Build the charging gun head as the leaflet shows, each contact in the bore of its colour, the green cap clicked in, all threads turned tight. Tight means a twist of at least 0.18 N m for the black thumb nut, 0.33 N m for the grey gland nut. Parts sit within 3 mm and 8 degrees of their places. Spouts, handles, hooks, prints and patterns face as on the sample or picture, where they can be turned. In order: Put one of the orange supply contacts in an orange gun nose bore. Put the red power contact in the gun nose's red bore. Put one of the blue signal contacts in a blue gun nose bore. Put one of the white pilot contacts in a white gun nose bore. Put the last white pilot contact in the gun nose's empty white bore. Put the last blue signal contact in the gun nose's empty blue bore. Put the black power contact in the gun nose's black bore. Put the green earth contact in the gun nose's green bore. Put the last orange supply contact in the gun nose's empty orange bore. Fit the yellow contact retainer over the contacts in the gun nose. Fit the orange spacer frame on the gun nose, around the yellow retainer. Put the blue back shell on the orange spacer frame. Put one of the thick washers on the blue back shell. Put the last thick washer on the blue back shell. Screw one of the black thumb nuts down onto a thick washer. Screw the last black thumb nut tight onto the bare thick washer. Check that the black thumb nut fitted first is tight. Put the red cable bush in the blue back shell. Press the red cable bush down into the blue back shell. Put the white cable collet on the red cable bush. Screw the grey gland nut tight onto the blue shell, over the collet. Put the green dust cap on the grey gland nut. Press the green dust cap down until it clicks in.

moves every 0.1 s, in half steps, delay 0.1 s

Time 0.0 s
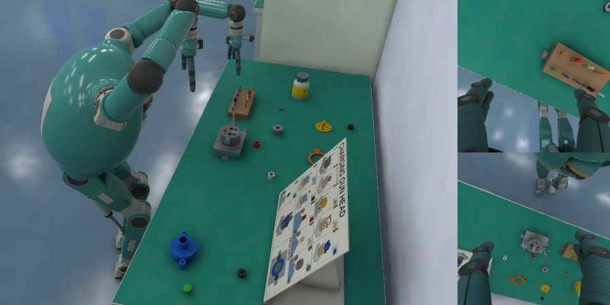C540 R474689567500600500482500598126t500425646i512574647m488574647e450652500 L519735680500600500518500402126t500575645i512426647m488426647e454685714

hold
R498492500e481480503 L500490500e500506500
R496474499500500498500e446444508 L500470500500500498500e502508500
R494456499501500496500e419414518 L498450500501500496500e501500494
R492444499501500496500e416406525 L496440499e500490490
R496444499e443422520 L498442500500500498500e499486484
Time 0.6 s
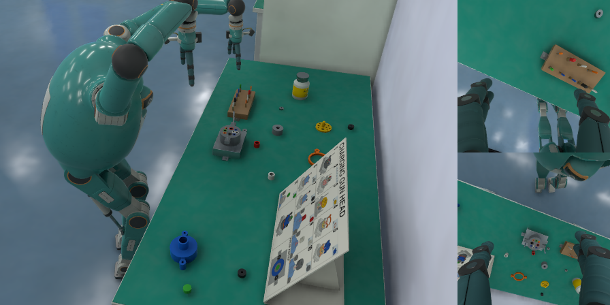C540 R473680567502600500482500598126t500425646i512574647m488574647e435636504 L518725680503600501518500402126t500575645i512426647m488426647e454685713

R500456498e478444510 L500456500e498486479
R504468499e500458502 L502470500500500502500e496490475
R508480499500500502500e506464503 L502488498499500504500e496496467
R510498502499500504500e511480504 L502510498499500504500e501516472
R508508501 L502518500e505522485
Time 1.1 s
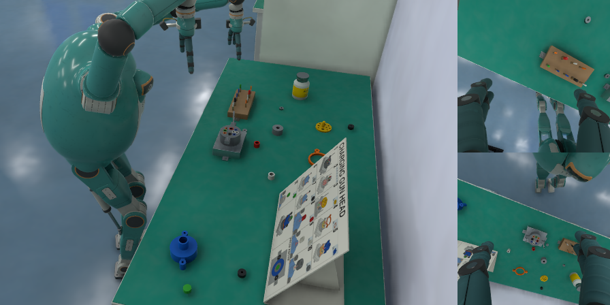C540 R473671567501600500482500598126t500425646i512574647m488574647e433625506 L519717679502600500518500402126t500575645i512426647m488426647e453683706

hold
hold
hold
L498494500500500500500
hold
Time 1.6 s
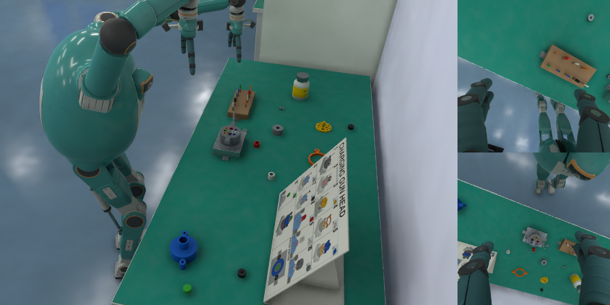C540 R474673567500600500482500598126t500425646i512574647m488574647e434625506 L519719680500600500518500402126t500575645i512426647m488426647e453685706

hold
hold
hold
L500498500
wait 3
L503500486500504500500t500497500i500504500m500504500e503492496
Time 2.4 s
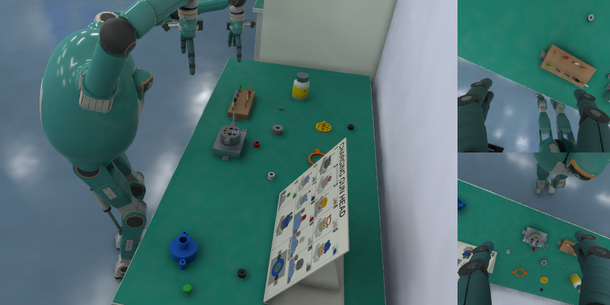C540 R474673567500600500482500598126t500425646i512574647m488574647e434625506 L519719680500600500518500402126t500575645i512426647m488426647e453685706

L507502471500510500500t500488500i500512500m500512500e508482489
L514506446500518500500t500488500i500512500m500512500e517474475
L518508424500524500500t500489500i500511500m500511500e526482458
L520510410500528500500t500493500i500511500m500511500e532494445
L523510409500530500500t500494500i500511500m500511500
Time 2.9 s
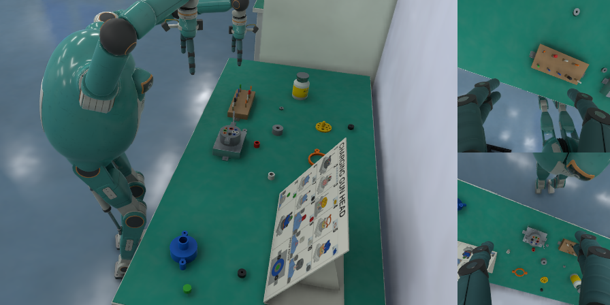C540 R474672567500600500482500598126t500425646i512574647m488574647e434626506 L523721664500600500501500400103t500561646i512441647m488441647e459681697

L521508416500526500500t500495500i500511500m500511500
L517506430500522500500t500494500i500511500m500511500
L511506449498516500500t500493500i500511500m500511500
L508504467498512498500t500492500i500511500m500511500
L505502485t500491500i500511500m500511500
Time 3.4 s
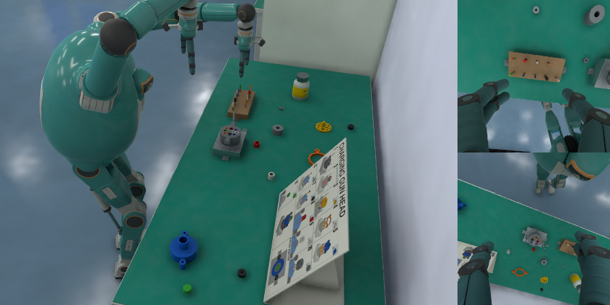C540 R474672567500600500482500598126t500425646i512574647m488574647e434626506 L527723648500600500483500402080t500553646i512456647m488456647e464682684

Lt500491500i500512500m500512500
Lt500491500i500512500m500512500
Lt500491500i500512500m500512500
Lt500490500i500513500m500513500
Lt500489500i500513500m500513500
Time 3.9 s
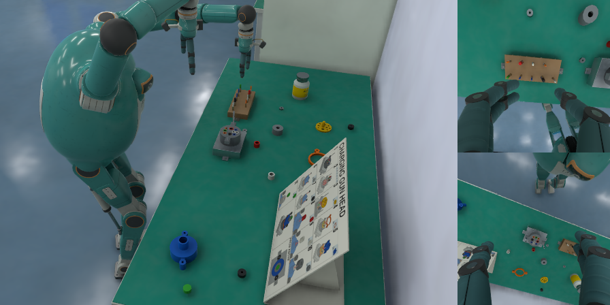C540 R474672567500600500482500598126t500425646i512574647m488574647e434626506 L527723647501600500481500402050t500540646i512472647m488472647e464682684

Lt500488500i500506500m500506500
Lt500487499i500506499m500506499
Lt500487499
Lt500495499i500505499m500505499
Lt500487495i500512496m500512496
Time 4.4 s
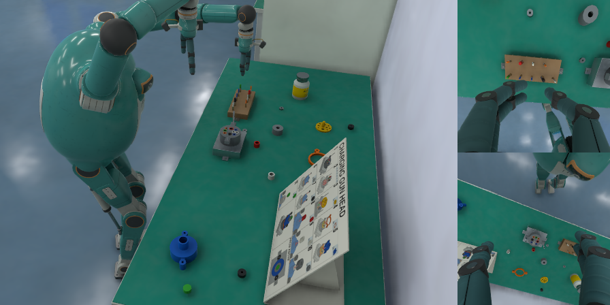C540 R474672567500600500482500598126t500425646i512574647m488574647e434626506 L527723647501600500481500402022t500522645i512483646m488483646e464682684

Lt500498500i500500501m500500501
L502506498502506500500t500490497i500506498m500506498
L506516499502514500500t500502502i500494502m500494502
L511530498500524498500t500501502
L513540496501532496500t500501502i500497501m500497501
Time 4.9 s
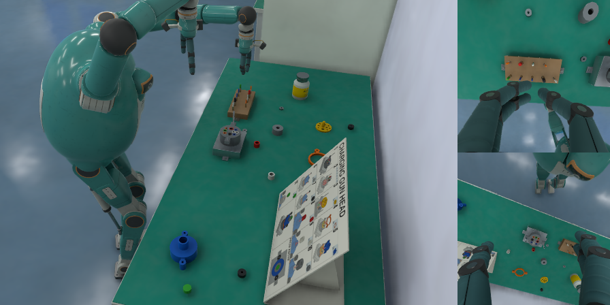C540 R474672567500600500482500598126t500425646i512574647m488574647e434626506 L528725646501600501474501403010t500515644i512487645m488487645e465683683

L513546494503536496500t500499500i500502500m500502500
L515546495503538496500t500498500i500501500m500501500
R500500500 L514548492501538496500t500495498i500504499m500504499
L512548490501538494500t500501500i500499500m500499500
L506548487501538494500t500501501
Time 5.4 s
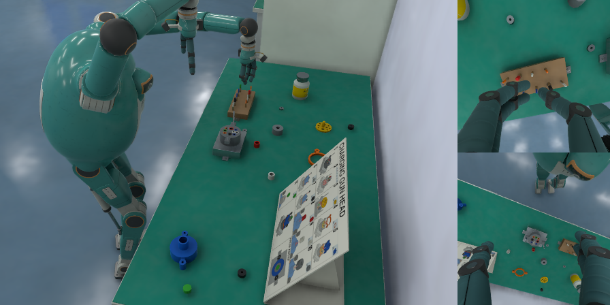C540 R474672567500600500482500598126t500425646i512574647m488574647e434626506 L532738645504600502443504418009t500514644i512487646m488487646e465690681

L503544482501538496500i500498501m500498501e498516500
L494536477501534496500
L487520473499530496500
L486510479499524496500
L490502488500514498500
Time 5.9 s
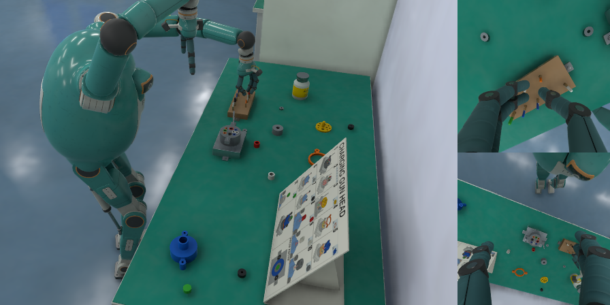C540 R474672567500600500482500598126t500425646i512574647m488574647e434626506 L530747639509600500419507441013t500516646i512485647m488485647e465694682

L493500493500506500500
hold
hold
L500500500500500500500
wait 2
L502516500
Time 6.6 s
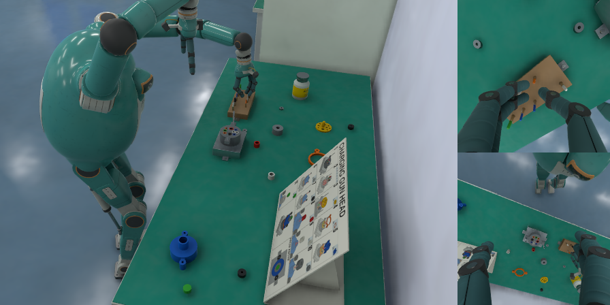C540 R474672567500600500482500598126t500425646i512574647m488574647e434626506 L530747638509600500418507444013t500516646i512485647m488485647e465694683

L502532502
L500536502
L500528502
L500516500
hold
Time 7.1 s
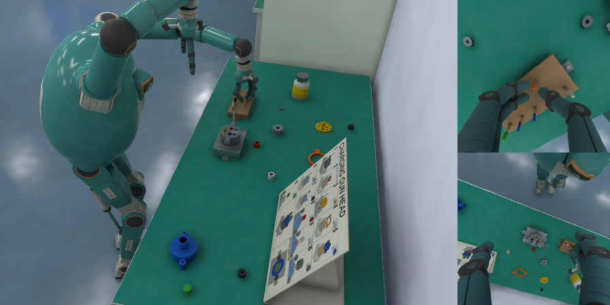C540 R474673567500600500482500598126t500425646i512574647m488574647e434626506 L530755638509600500418507444013t500516646i512485647m488485647e465698682

hold
Lt500495500i500504500m500504500
Lt500494500i500505500m500505500
Li500505500m500505500
Lt500494500i500506500m500506500
Lt500494500i500505500m500505500
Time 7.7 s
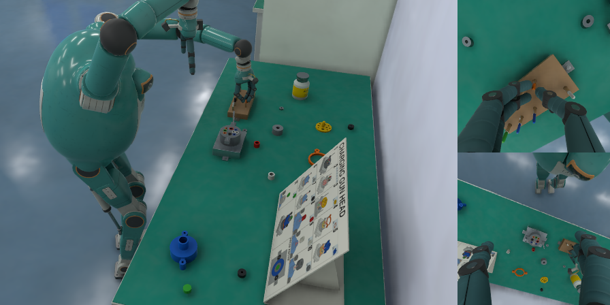C540 R474672567500600500482500598126t500425646i512574647m488574647e434626506 L530755638509600500418507444002t500510646i512490647m488490647e464698682

Li500506500m500506500
Lt500497499i500503499m500502499
Lt500496497i500504497m500502498
Li500504497
Lt500494498i500507498m500504499
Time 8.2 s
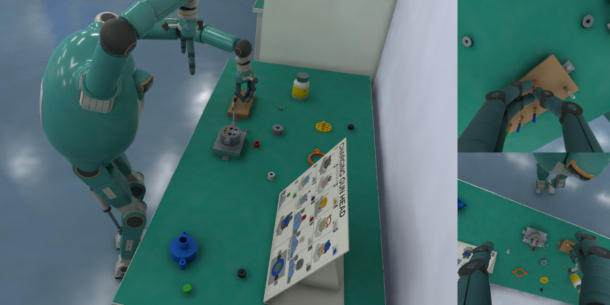C540 R474673567500600500482500598126t500425646i512574647m488574647e434626506 L530755638509600500418507444000t500506645i512492647m488495645e464698682

hold
Li500507498
hold
L500498500
L500486500
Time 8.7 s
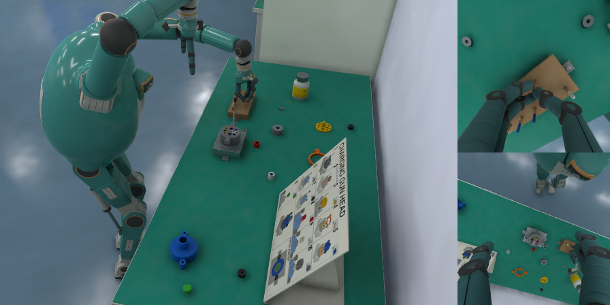C540 R474672567500600500482500598126t500425646i512574647m488574647e434626506 L530754638509600500418507444000t500506646i512493647m488497646e464698682

L500468500500502500500
L500444498500508500500
L497428493500514500500
L489424472500520500500
L481428446500526500500e506456477
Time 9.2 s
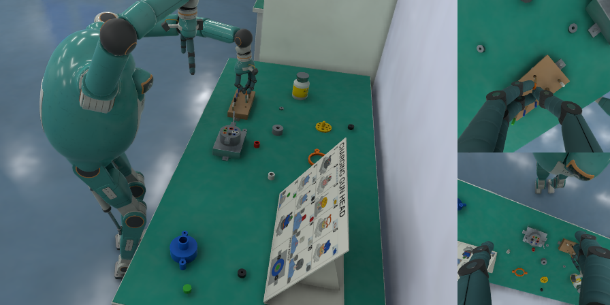C540 R474672567500600500482500598126t500425646i512574647m488574647e434626506 L529739636509600499413508452000t500506646i512493647m488497646e465690682

L473438424500528500500
L469448413500530500500
L466460408500530502500
L468462409500528500500
L466464408500528500500
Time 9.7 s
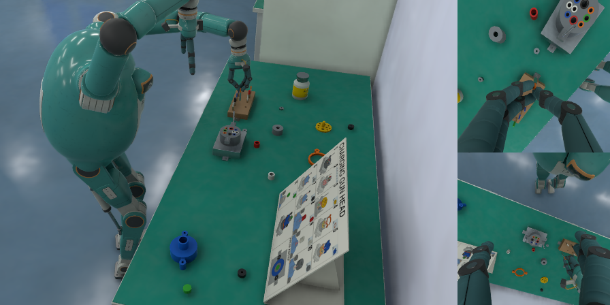C540 R474673567500600500482500598126t500425646i512574647m488574647e434626506 L521726613509600497403508477000t500506646i512493647m488497646e468682670

L466468406500528500500
L466474406500528500500
L465478404500528500500
L466494408498528500500e498486433
L470514419498528500500
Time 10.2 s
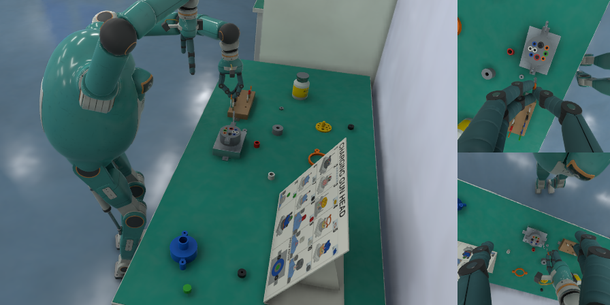C540 R474672567500600500482500598126t500425646i512574647m488574647e434626506 L511720587507600494400508503000t500506646i512493647m488497646e468678651

L482542452500524500500
L495562483500520500500
L502558500498512500500
L500540500
L500518500
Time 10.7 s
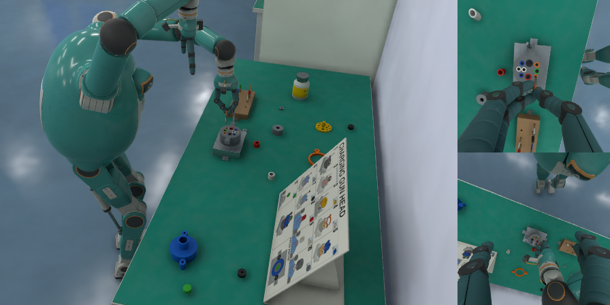C540 R474673567500600500482500598126t500425646i512574647m488574647e434626506 L509732581507600493402508518000t500506646i512493647m488497646e468685648

hold
L500500500
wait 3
L500500500
hold
L500502500
L500510502502500500500
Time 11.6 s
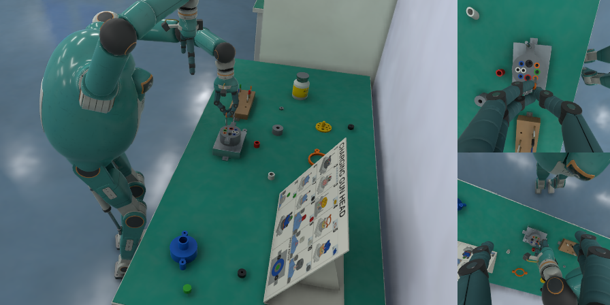C540 R474672567500600500482500598126t500425646i512574647m488574647e434626506 L509733581507600493402508518000t500506646i512493647m488497646e468685648

L499516504
L502512502
hold
hold
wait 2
L500500500500500498500
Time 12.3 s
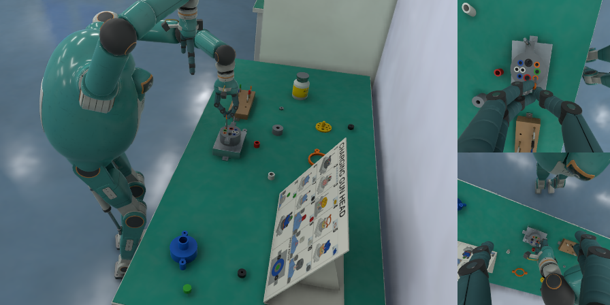C540 R474672567500600500482500598126t500425646i512574647m488574647e434626506 L509735581506600494402508518000t500506646i512493647m488497646e468687648

L500502500501500496500
L502504500
L502506500
L500506500
L500504500
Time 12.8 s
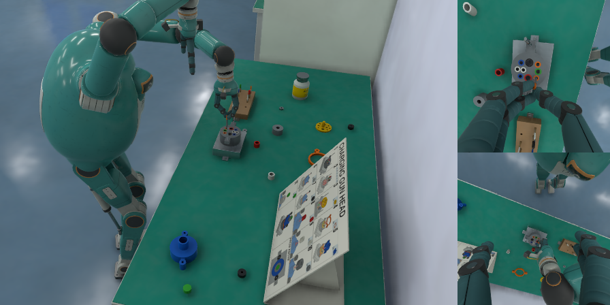C540 R474672567500600500482500598126t500425646i512574647m488574647e434626506 L510736581508599494402509518000t500506646i512493647m488497646e468687649

L500504500
L500504500
L500506500
L500508500
L500510500
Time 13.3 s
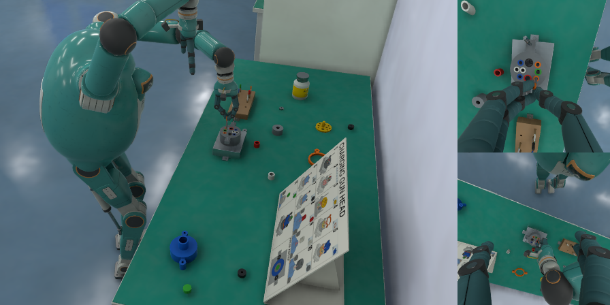C540 R474672567500600500482500598126t500425646i512574647m488574647e434626506 L510738581508599494402509518000t500506646i512493647m488497646e468688649

L500510500
L500508500
hold
hold
hold
L500508500
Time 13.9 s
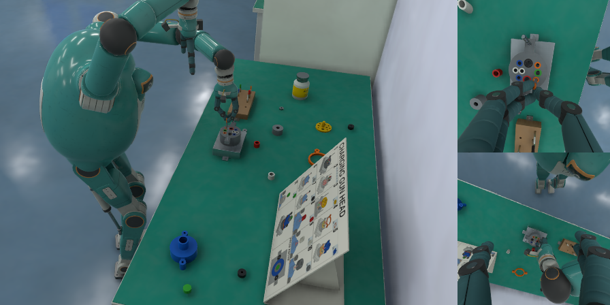C540 R474672567500600500482500598126t500425646i512574647m488574647e434626506 L510739581508599494402509518000t500506646i512493647m488497646e468689649

L500518500
L500524500
L500524500
L500524500
L500520500t500496498i500505498m500502499
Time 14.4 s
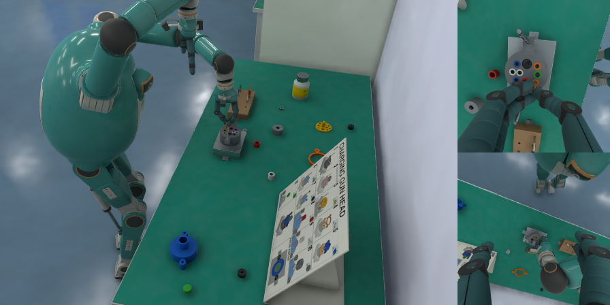C540 R474672567500600500482500598126t500425646i512574647m488574647e434626506 L510745581508599494402509518000t500506646i512493647m488497646e468692649

L500510500t500499500i500502500m500501500
Lt500501500i500499500m500499500
L500500500t500502500i500498500m500498500
Lt500503500i500497500m500496500
Lt500504500i500496500m500495500
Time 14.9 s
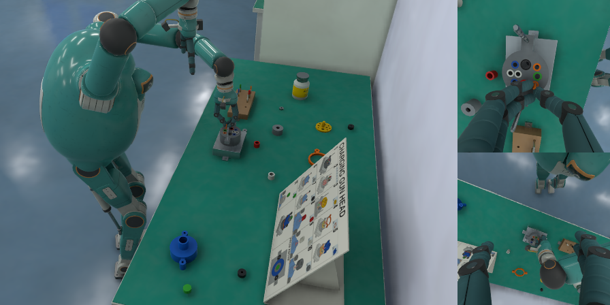C540 R474672567500600500482500598126t500425646i512574647m488574647e434626506 L510747581508599494402509518000t500509646i512490648m488494646e468693649

Lt500506499i500496499m500494500
Lt500504499i500498499
hold
Lm500498501
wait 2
L500484500
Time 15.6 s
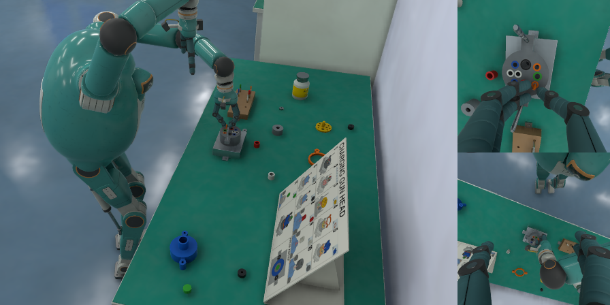C540 R474672567500600500482500598126t500425646i512574647m488574647e434626506 L510747581508599494402509518008t500513645i512488647m488488647e468693649

L500464500
L502434502500504500500e502456502
L504416511500508500500t500504500i500496500m500496500
L516432544500512500500m500495500
L526470578500512502500
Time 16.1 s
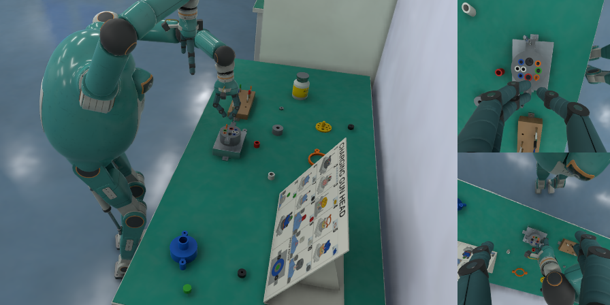C540 R474672567500600500482500598126t500425646i512574647m488574647e434626506 L510732583508599494403510522011t500515645i512486647m488487647e468684652

L535498598500512502500
L536512602500512500500
L536518602500512500500
L535520600500512502500
L535520600500514502500e489506559
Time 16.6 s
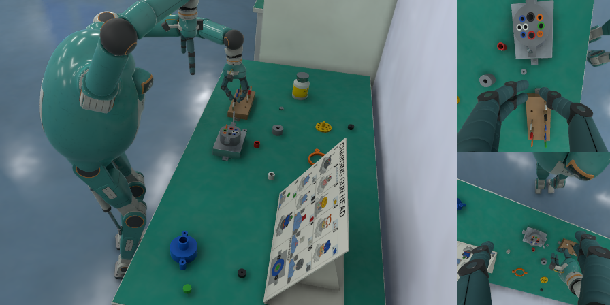C540 R474672567500600500482500598126t500425646i512574647m488574647e434626506 L520733610507600493406509533016t500517645i512484647m488483647e468687671

L537522600500514500500
L537524600500512500500
L535528600500512500500
L535530598500512500500
L535534596500512500500
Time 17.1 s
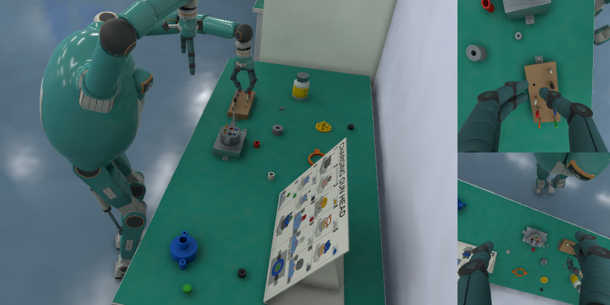C540 R474673567500600500482500598126t500425646i512574647m488574647e434626506 L529739637505600491411508544016t500517645i512484647m488483647e465690684

L533536587500510500500
L527534574502510500500
L517526552502508500500
L511518530
L506510513
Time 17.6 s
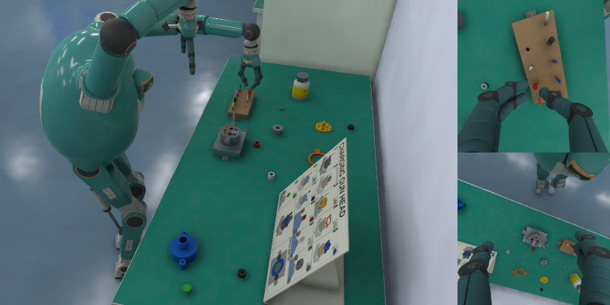C540 R474672567500600500482500598126t500425646i512574647m488574647e434626506 L536748657503600491415507552016t500517645i512484647m488483647e464693686

hold
L500502500
hold
hold
hold
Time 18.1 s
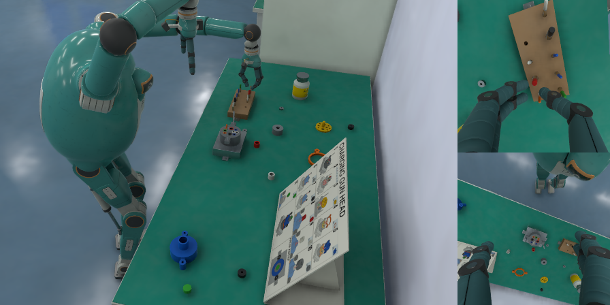C540 R474672567500600500482500598126t500425646i512574647m488574647e434626506 L536748657503600492415507552016t500517645i512484647m488483647e464694686

L500514500
L498528500
L498532500
L500524500
L500514500
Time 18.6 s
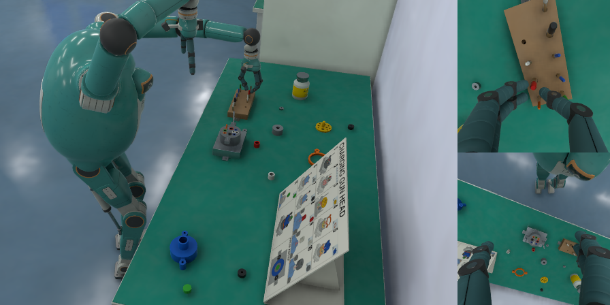C540 R474673567500600500482500598126t500425646i512574647m488574647e434626506 L536754657503600492415507552016t500517645i512484647m488483647e463697686

hold
hold
Lt500496500i500505500m500505500
Lt500495500i500506500m500506500
hold
Lt500495500i500506499m500506499
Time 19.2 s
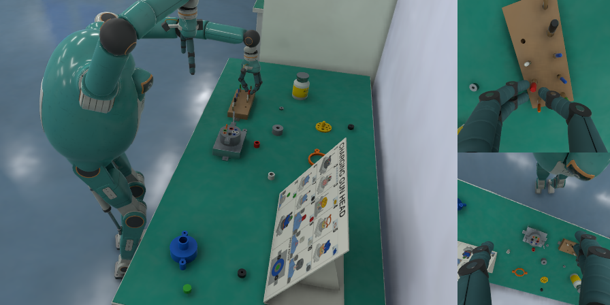C540 R474672567500600500482500598126t500425646i512574647m488574647e434626506 L536755657503600492415507552009t500514645i512488647m488487647e463697686

Lt500495500i500506499m500506499
Lt500498500i500503500m500506500
Lt500501500i500501500m500505500
Lt500497499i500503499m500500499
Lt500494497i500505497m500501498
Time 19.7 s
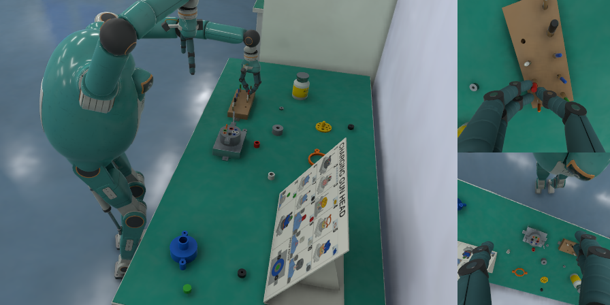C540 R474672567500600500482500598126t500425646i512574647m488574647e434626506 L536755657503600492415507552003t500512646i512490647m488495647e463697686

Li500505498
Lt500494498i500506498
Lm500501500
Lt500496499
Li500507497
